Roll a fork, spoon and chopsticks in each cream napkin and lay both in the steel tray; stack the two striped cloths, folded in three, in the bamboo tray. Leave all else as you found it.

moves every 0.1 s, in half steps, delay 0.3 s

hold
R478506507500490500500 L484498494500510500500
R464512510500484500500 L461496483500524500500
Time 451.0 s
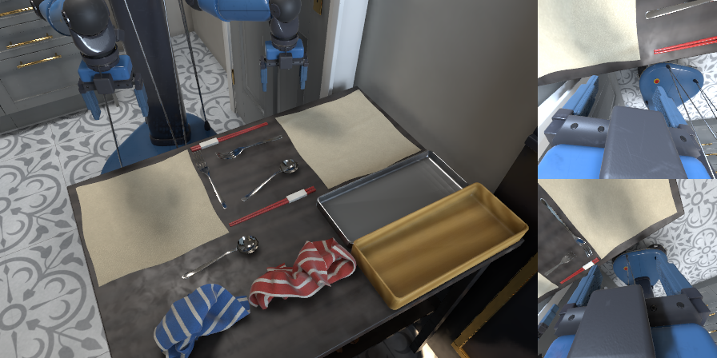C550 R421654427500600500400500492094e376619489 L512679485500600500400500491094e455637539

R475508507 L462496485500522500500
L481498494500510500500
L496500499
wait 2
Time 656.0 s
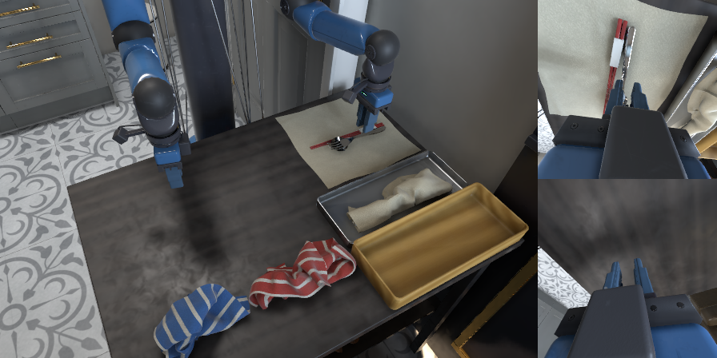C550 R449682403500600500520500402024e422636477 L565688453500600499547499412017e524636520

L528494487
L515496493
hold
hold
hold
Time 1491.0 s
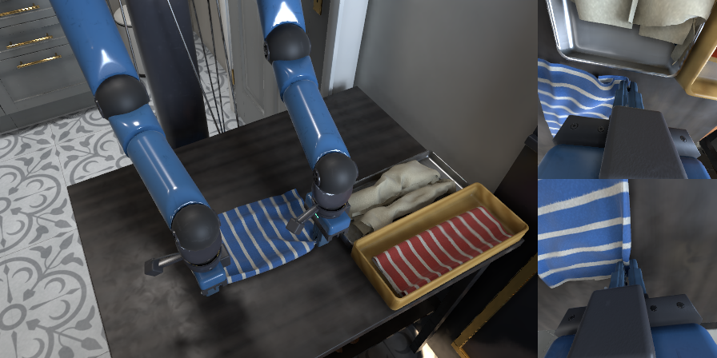C550 R471700346498600504545505411010e431631411 L530700374498600504545504411005e512626448

R496456507486500493500 L495456511486500493500
R494448512482500491500 L494446512482500491500
R492442516479500489500 L492442516479500489500
R492440516477500488497 L491440518477500488500
R493442519477500488500 L488442519479500489500
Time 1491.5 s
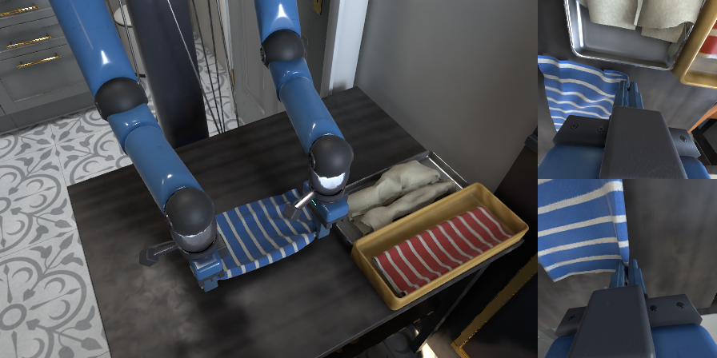C550 R471692346502600496545496411009e428635416 L530693376502600496545495411005e510633456

R492444520480500490500 L490444520481500488500
R494466512487500495500 L494466512488500492500
L498490504
hold
R501502498 L501500498
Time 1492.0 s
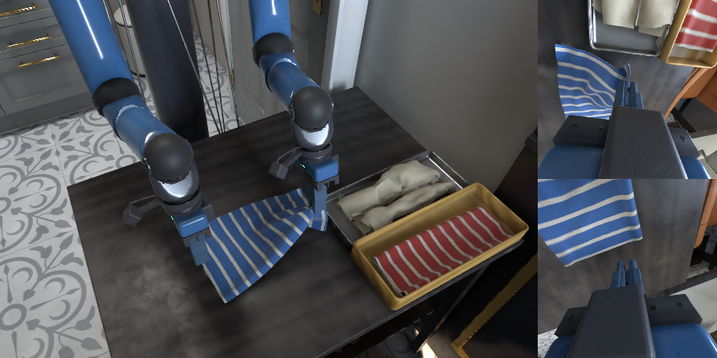C550 R469678350512597478544475414007e420643429 L527678380511597478544475414004e505642470

hold
R499498502
hold
hold
R513512493507496504514
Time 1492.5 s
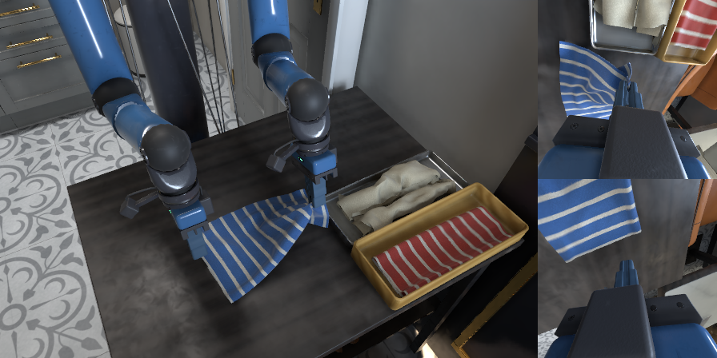C550 R469675351513596474543471415000e420644430 L527676381514596474543471415004e504643471

R527526487514494507528
R531530482518494509500
R531530484518492509539
R530528486518492509500
R527530487517492511500
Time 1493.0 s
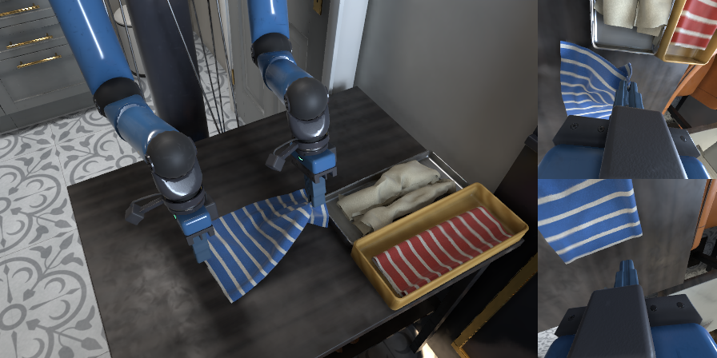C550 R471678350511597479546476415004e423642426 L527675381514596474543471415004e504643471

R526532489515494510500
R523534489514496507500
R522536489512496506500
R518534491510496507500
R512530495
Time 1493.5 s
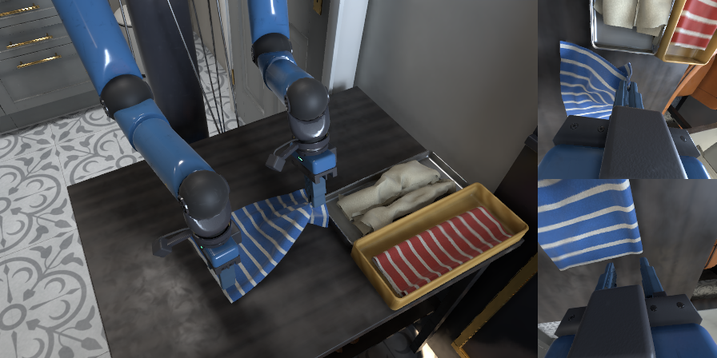C550 R479687346502600496553496416043e433632414 L527675381514596474543471415004e504643471

R505526498502498501500
R502524501
R502518501
R500512500
R500506500500500500500 L500500500
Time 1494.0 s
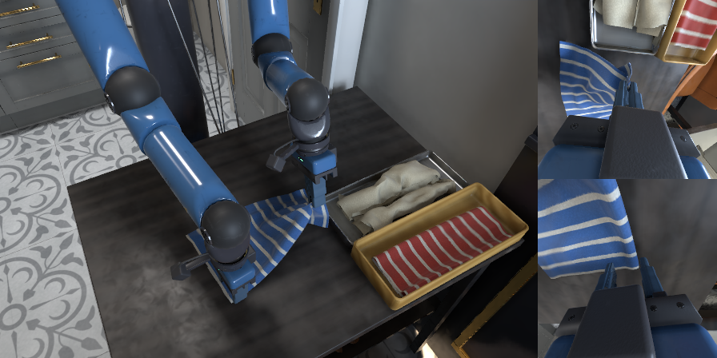C550 R483696344497600504556505417043e440622405 L527676381514596474543471415004e504643471

hold
hold
hold
R500502500
R500504500
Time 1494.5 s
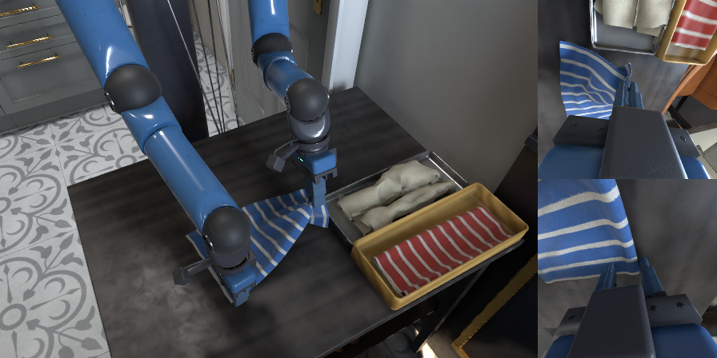C550 R484699344497600504556505417043e440620404 L527676381514596474543471415004e504643471

R500504500
R499504502
R499504502
R499504502
R500504500
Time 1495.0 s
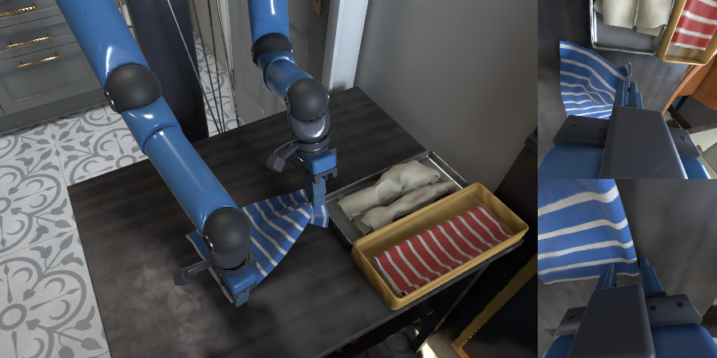C550 R484700344497600504556505417043e441620404 L527676381514596474543471415004e504643471

R500504500
R500504500500500500495
hold
hold
hold
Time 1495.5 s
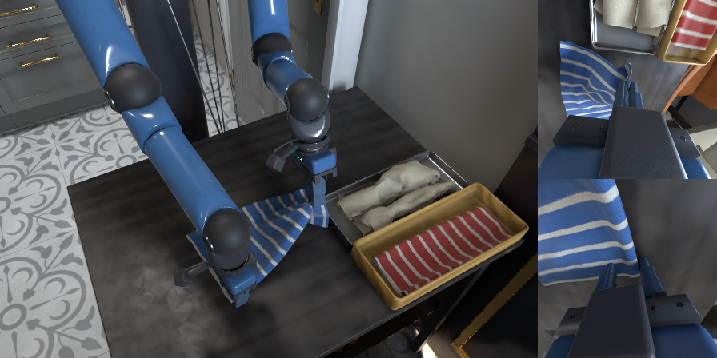C550 R484701344497600504556505417043e441620404 L527675381514596474543471415004e504643471

R499504502500500500497
hold
R499506502
hold
R499508502500500500495
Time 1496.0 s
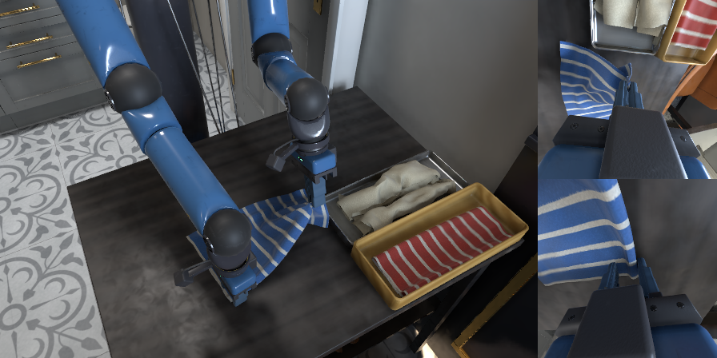C550 R484701344497600504556505417035e441620404 L527676381514596474543471415004e504643471

hold
R500508500500500500497
hold
hold
hold
R500508500501500498495
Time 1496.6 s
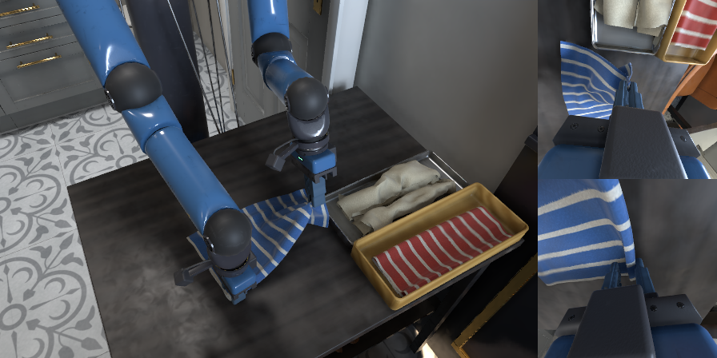C550 R483701344497600504556506417027e441619403 L527675382514596474543471415004e504643471

hold
R500506500498500499497
hold
R500508500
hold
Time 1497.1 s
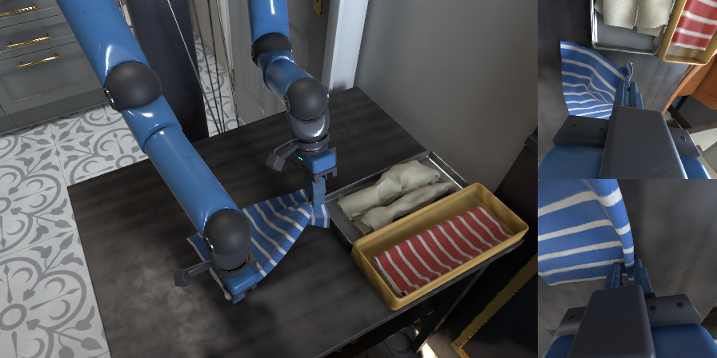C550 R483701344497600505556506417023e441619403 L527675382514596474543471415004e504643471

R500508500501500498495
hold
R500508500500500500497
hold
hold
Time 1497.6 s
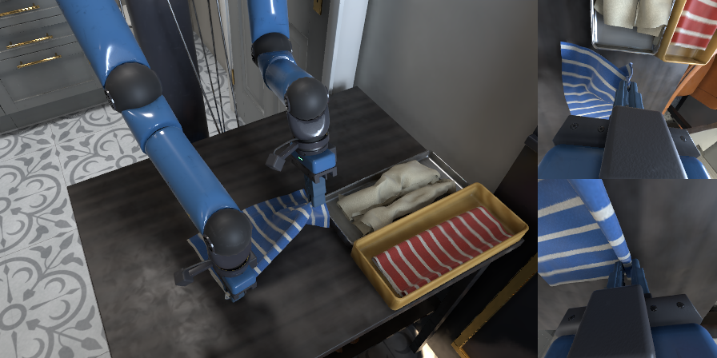C550 R484701344497600504556505417016e441619403 L527675382514596474543471415004e504643471

hold
R497508501500500500495
hold
R499508502500500500497
hold
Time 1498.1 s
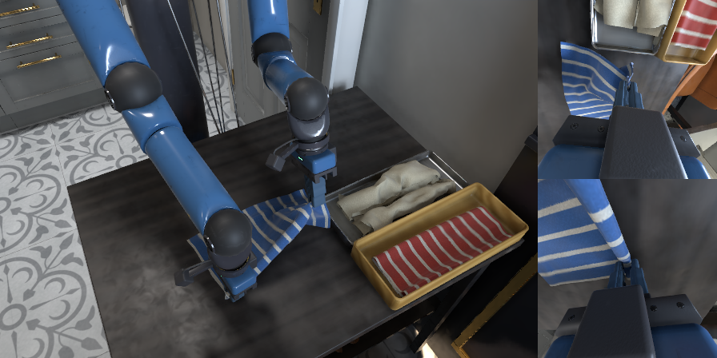C550 R484701344497600504556505417011e441619403 L527675382514596474543471415004e504643471

R497508501501500498497
hold
hold
hold
hold
hold
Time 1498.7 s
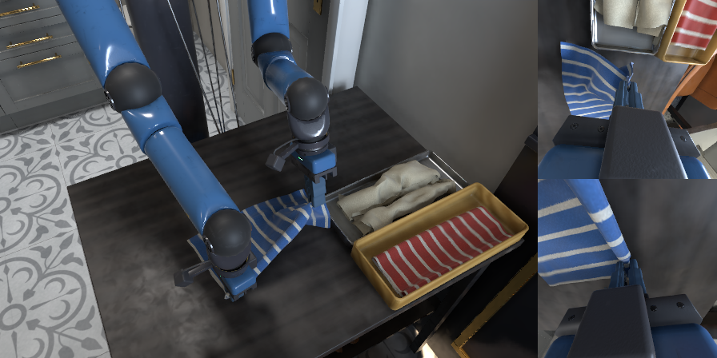C550 R484701344497600504556505417011e441619403 L527675382514596474543471415004e504643471

R499504502
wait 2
R496502503
R496500503
R499498502500500500497
R499496502
R499494502
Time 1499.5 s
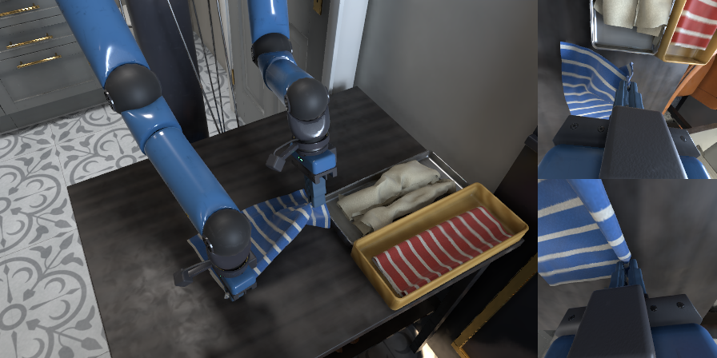C550 R484700344497600504556505417010e441620404 L527675381514596474543471415004e504643471

R499490502
R499488502
R501492503500500500497
R501494503
R499494502
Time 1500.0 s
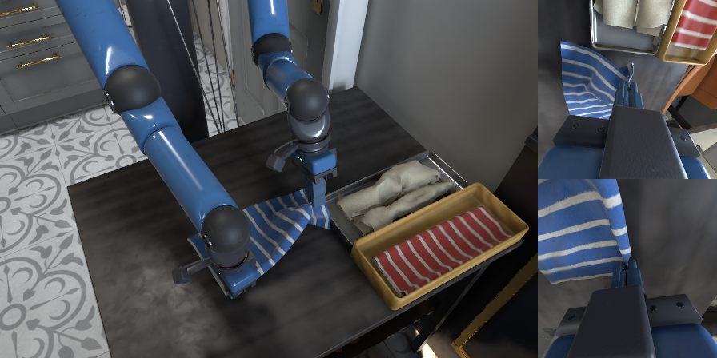C550 R483699344498600504556505417007e440621405 L527675381514596474543471415004e504643471

hold
hold
hold
R495484504495502497500 L499496502498500499500
R489468508488504494500 L498490504496500498500
R486462513485504490500 L497488505
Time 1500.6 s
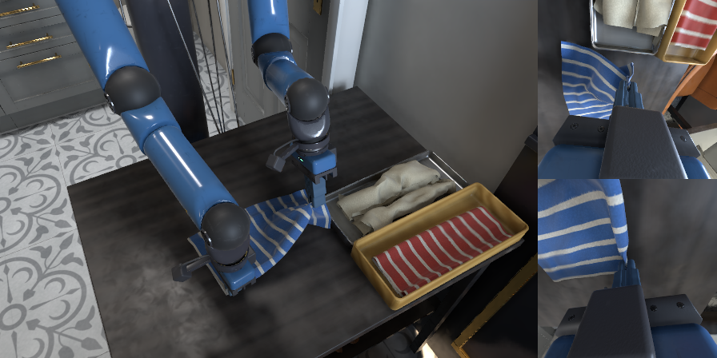C550 R483697344498600504556505417003e439622406 L527676381514596474543471415004e504643471

R485460512485502490500 L496486507496500498500
R485458512485502490500 L496486507496500498500
R485456512483504489500 L497484505495500497500
R480450517480504490500 L496478507493500496500
R475444519479504489500 L495470511490500497500
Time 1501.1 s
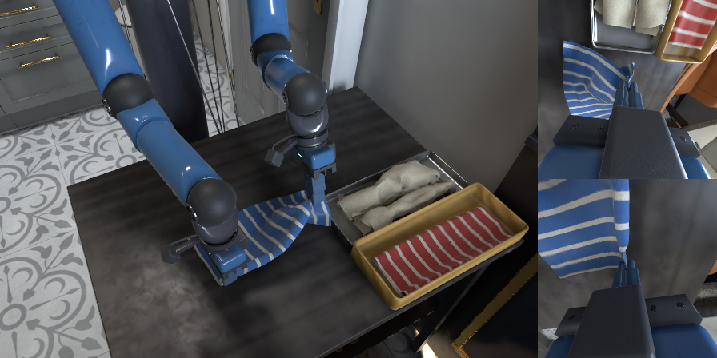C550 R481691346503600496554495416003e432633415 L527674382514595473543469415004e504643473

R474440520480504487500 L493466514489500495500
R473436522480504487500 L493464514488500494500
R473434522478504486500 L494460512488500494500
R474436520479504489500 L494460512488500494500
R476438521480504490500 L493456514486500493500
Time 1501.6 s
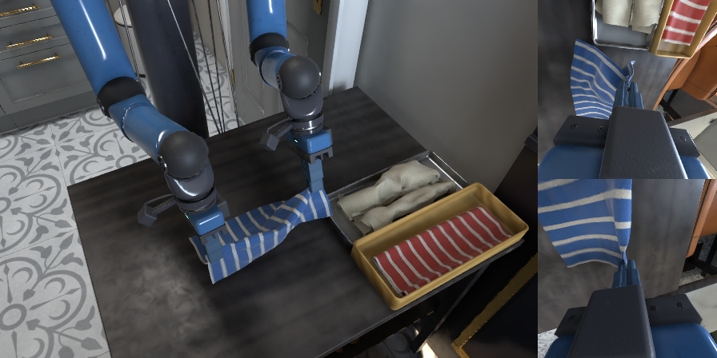C550 R475675351514596476549472417003e423642428 L525667385518592465542461418004e502645477

R477436522480504490500 L494452517484500492500
R479436523480504490500 L492450516484500492500
R481438524480504490500 L491450518486500493500
R482442522482502491500 L492452516486500493500
R486448520486502493500 L494458512488500494500
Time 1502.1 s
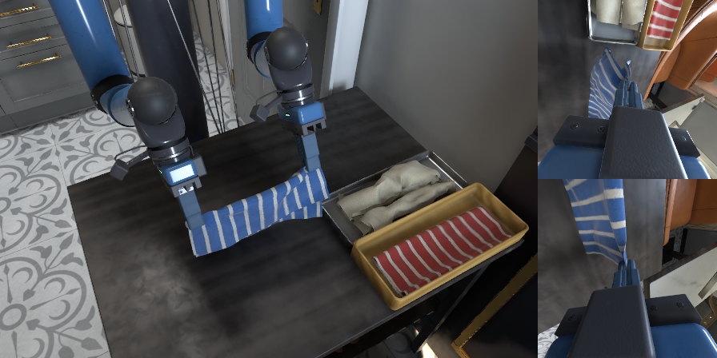C550 R468657357523587457542451424003e415647439 L523655389524585453538447424004e500647483

R491466513491502495500 L496472507491500495500
R495482504495500497500 L498484504495500497500
R497492501 L499494502
hold
hold
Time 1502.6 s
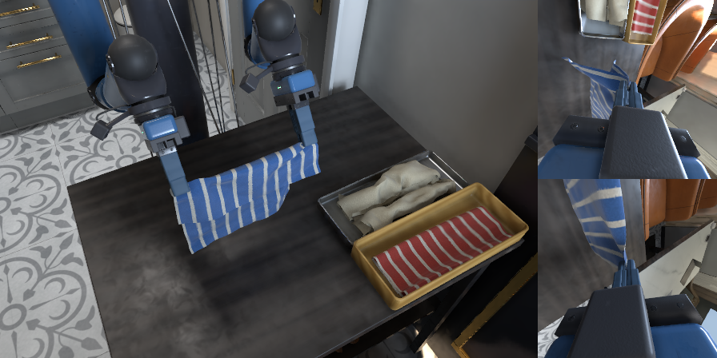C550 R464643363528578444535437431003e412649445 L521643392529577443535436431004e499648487

hold
hold
R503500499
hold
hold
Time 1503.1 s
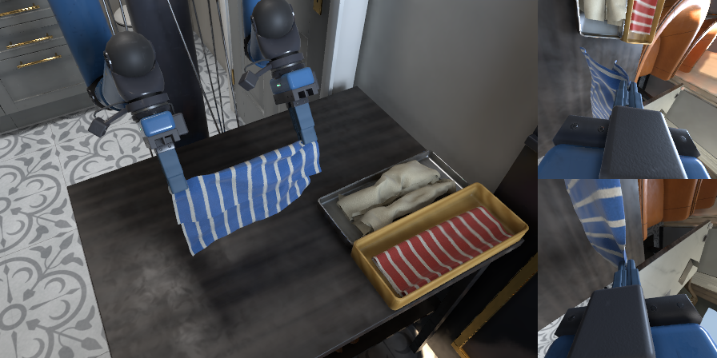C550 R463642363529577443535436431003e411649445 L521642393529577442535436432004e499649488

hold
hold
hold
hold
hold
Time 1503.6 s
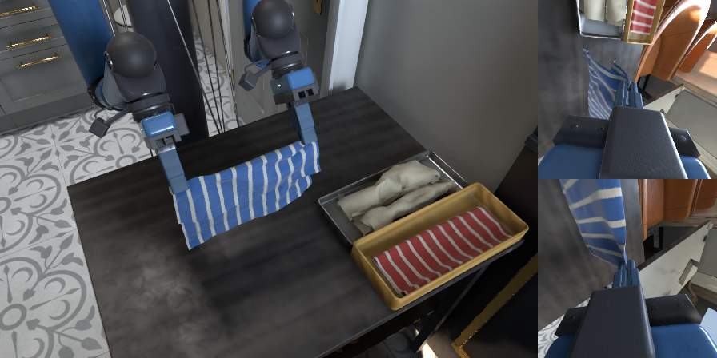C550 R464642363529577443535436431003e412649445 L521642393529577443535436432004e499649488

hold
hold
hold
hold
hold
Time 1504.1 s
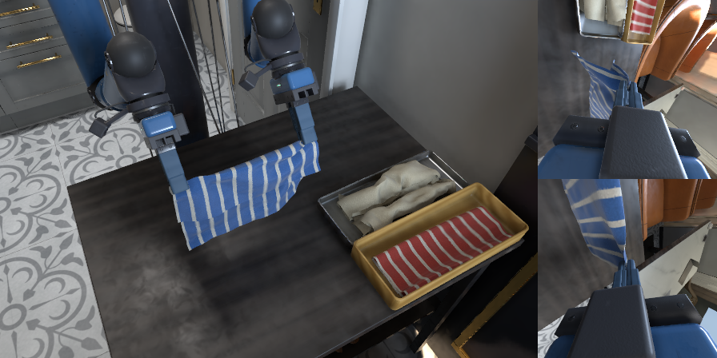C550 R464642363529577443535436431003e412649445 L521642393529577443535436432004e499649488

hold
hold
hold
hold
hold
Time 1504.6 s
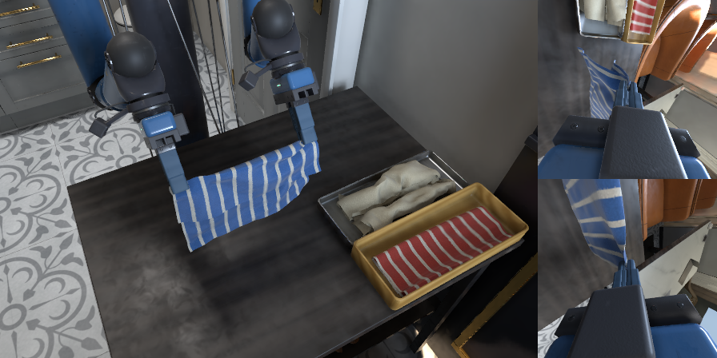C550 R464642363529577443535436431003e412649445 L521642393529577443535436432004e499649488

hold
hold
hold
hold
hold
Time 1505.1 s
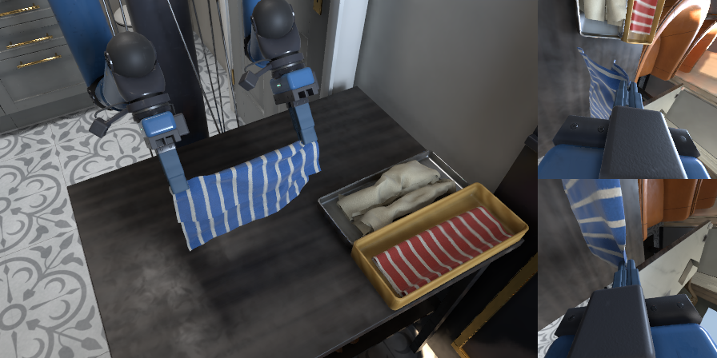C550 R464642363529577443535436431003e412649445 L521642393529577443535436432004e499649488

hold
hold
hold
B500501501
B503509510
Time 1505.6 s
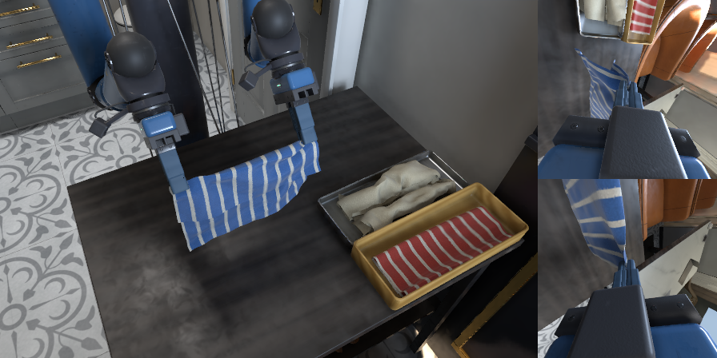C550 R464642363529577443535436431003e412649445 L521642393529577443535436432004e499649488

B507523526
B511536539
B512540542
B511534536
B506519521
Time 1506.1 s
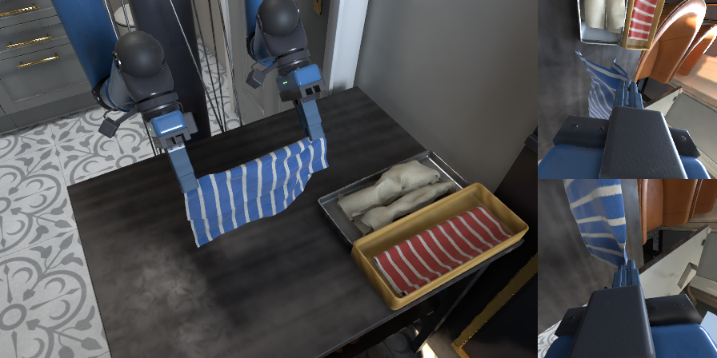C550 R471642364531577444537436433003e418649445 L528642396532576444536435433004e504648490

R484498499499502497500
L477490494501498496500
hold
hold
hold
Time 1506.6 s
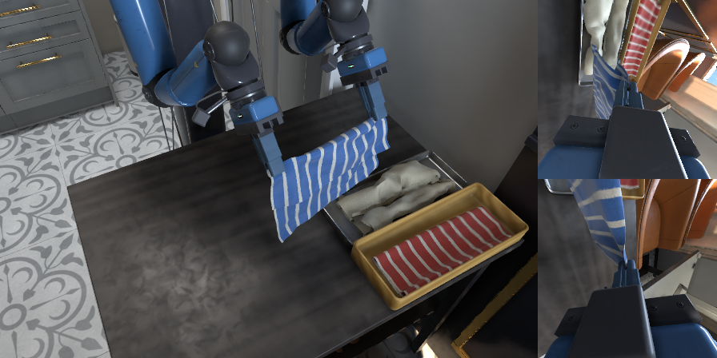C550 R505642372535577447545437437003e439649446 L557643410536577447544436437004e519649500

hold
hold
hold
hold
hold
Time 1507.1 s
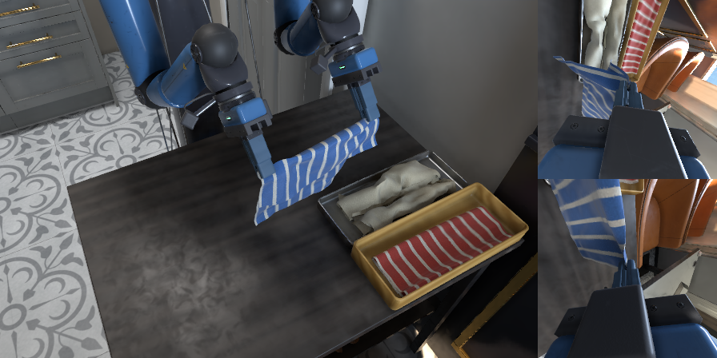C550 R502642372536577447544436437003e438649446 L555642409537576447544436438004e518648500

hold
hold
hold
hold
hold
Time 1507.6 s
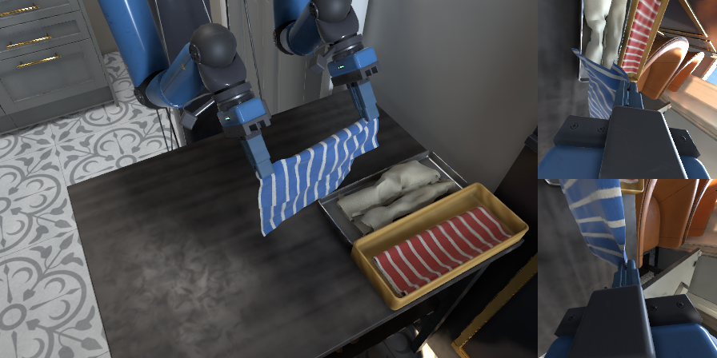C550 R501642371536577447544436437003e438649446 L554642409537576447544435437004e518648500

hold
hold
hold
R521484498495500497500 L524484497497502498500
R541472494492502494500 L549470493492502494500
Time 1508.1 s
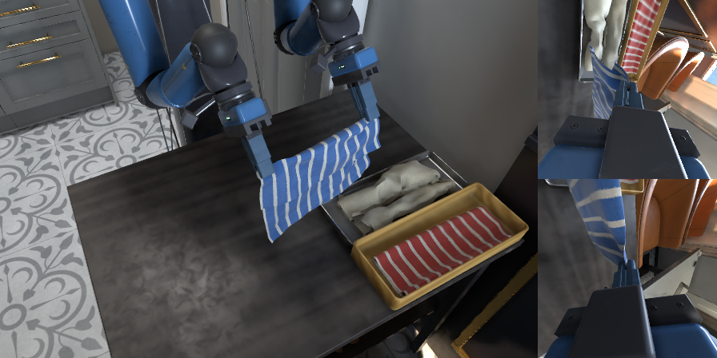C550 R501642371536577447544436437003e438649446 L554642409537576447544435437004e518648500

R552468492490502493500 L558468490490502493500
R555472492490502493500 L560472488492502494500
R555480492492502494500 L564478486493504495500
R556486490493502495500 L563486483493504495500
R558492490495504497500 L564492482495504497500
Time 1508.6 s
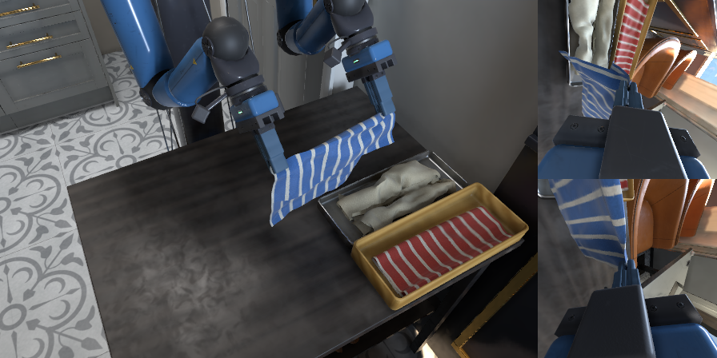C550 R508637370538573443541432440003e442648443 L562637407539573443541431440004e521648498

R561494489495504497500 L567494481495504497500
R561496489495504497500 L567496481495504497500
R561496489495504497500 L565496480495504497500
R558496490495504497500 L565496480493504495500
R558496490495504497500 L564496482495504497500
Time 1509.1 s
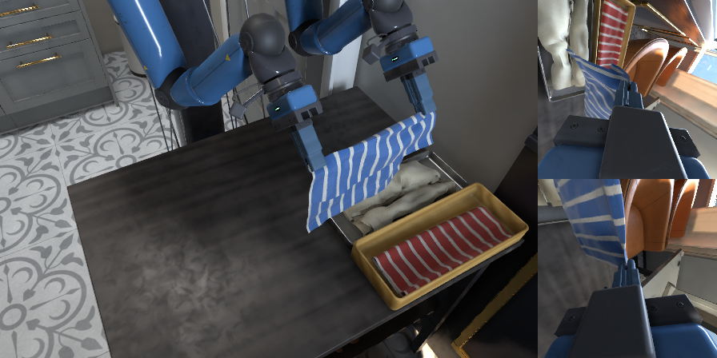C550 R524634368539568438536427442003e452645440 L580634403539568438536427442004e529645493

R558496487495504497500 L563496480495504497500
R556496486495504497500 L562496478495504497500
R553498481495504497500 L558498473495504497500
R549500476495504497500 L553500469494502498500
R545502471 L547502467494502498500
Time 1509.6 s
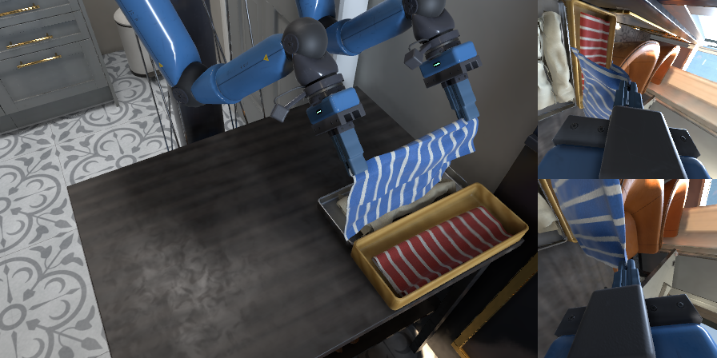C550 R541633364538564433532423444003e462640437 L598633397538564433532423444004e537642488

R543502469497502498500 L544502465495502497500
R542502468495502497500 L547502464497502498500
R542504471495502497500 L547502464497502498500
R541504470495502497500 L543502467495502497500
R537504472 L538504470
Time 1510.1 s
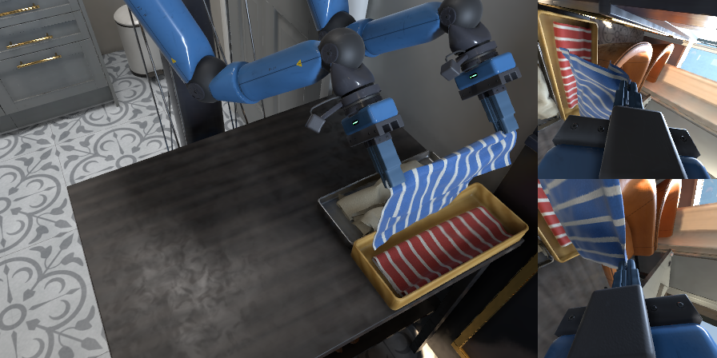C550 R555634357537561430528421446003e471634433 L613634388537560430528420447004e545637483

R527504475497500498500 L528506473497500498500
R519506477 L520508478
R514508480498500499500 L515508479498500499500
R510510482 L511508481498500499500
R510510482498500499500 L509508484
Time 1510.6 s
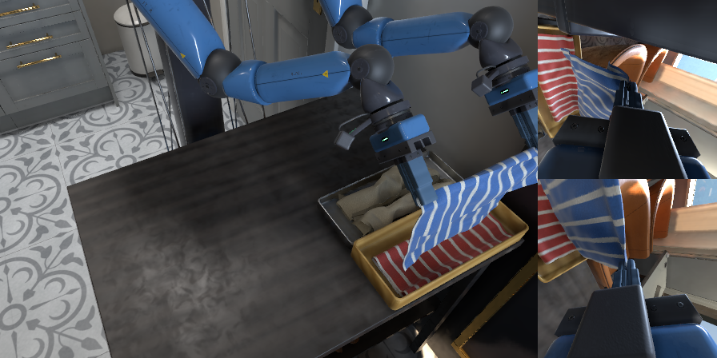C550 R565635350537558427526418448003e478628429 L624635380537558427526418448004e552630477

R509508484 L508508486498500499500
R507504490 L507506490
R503502495 L503502495
hold
hold
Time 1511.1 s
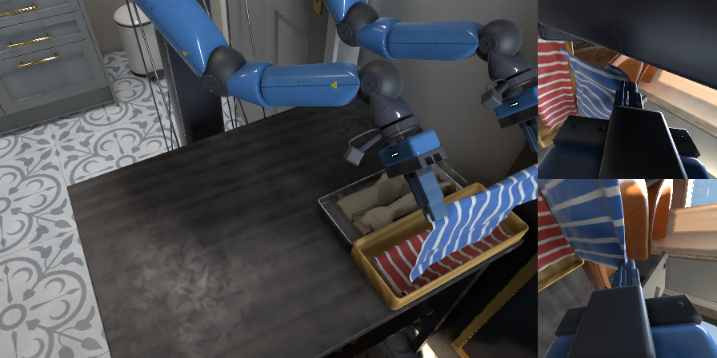C550 R569638344538556427525417450003e480625426 L627638374538556427525417450004e554627475

hold
L500500500
hold
hold
L502498501
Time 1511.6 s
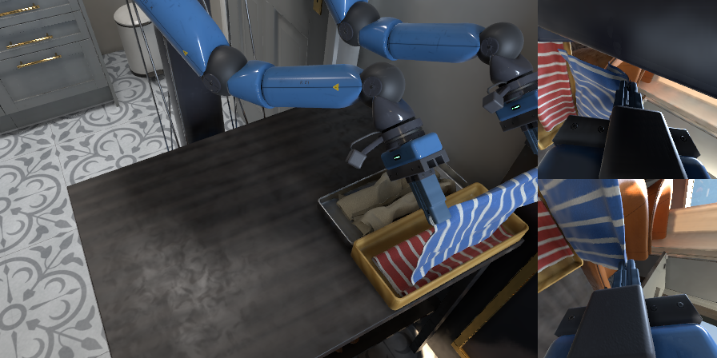C550 R569638343538556427525417450003e480625426 L628638373538556426525417450004e555627474

hold
L502498501
R502498501
hold
hold
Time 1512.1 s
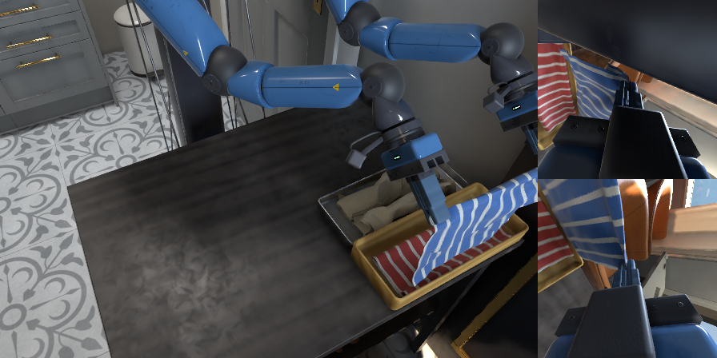C550 R569638343538556427525417450003e480625426 L628638373538556426525417450004e555627474

hold
hold
hold
hold
hold
